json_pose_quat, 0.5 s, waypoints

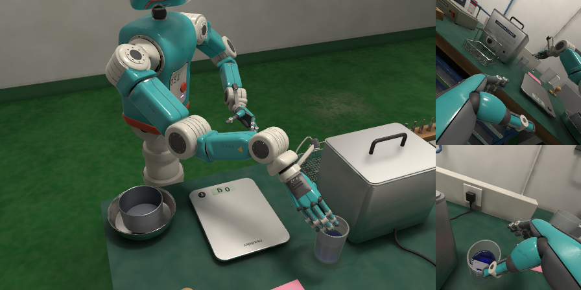R 549 -260 132, 56 26 -79, 54 -84 11, 63, tips 10 -7 81, 14 68 83, 3 70 83, -8 70 80, -18 69 67. L 257 35 69, -3 -100 -4, -99 2 14, 63, tips 10 8 81, 14 -69 82, 3 -70 83, -8 -70 80, -19 -69 68. Camera 579 -795 641, -35 74 -58, 91 42 0
{"right": {"position": [0.549, -0.260, 0.132], "rotation": [0.042, -0.903, -0.281, -0.323], "gripper": 0.063, "thumb": [0.010, -0.007, 0.081], "index": [0.014, 0.068, 0.083], "middle": [0.003, 0.070, 0.083], "ring": [-0.008, 0.070, 0.080], "little": [-0.018, 0.069, 0.067]}, "left": {"position": [0.257, 0.035, 0.069], "rotation": [0.529, 0.538, -0.479, 0.448], "gripper": 0.063, "thumb": [0.010, 0.008, 0.081], "index": [0.014, -0.069, 0.082], "middle": [0.003, -0.070, 0.083], "ring": [-0.008, -0.070, 0.080], "little": [-0.019, -0.069, 0.068]}}

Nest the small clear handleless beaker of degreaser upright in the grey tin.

{"right": {"position": [0.549, -0.260, 0.124], "index": [0.014, 0.069, 0.082], "middle": [0.003, 0.070, 0.082], "ring": [-0.008, 0.069, 0.080], "little": [-0.018, 0.069, 0.068]}, "left": {"position": [0.257, 0.034, 0.061]}}
